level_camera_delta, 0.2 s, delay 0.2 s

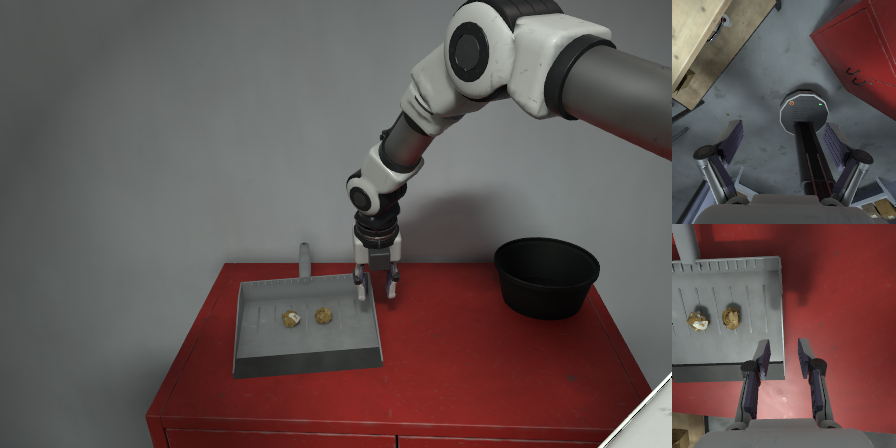R 37 540 828, -1 97 26, 100 0 6, 36. L -353 295 321, 0 100 0, 77 0 64, 96. Camera 627, -3 45 89, 100 6 0

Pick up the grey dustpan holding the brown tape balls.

R497545512500500500500 L500500501
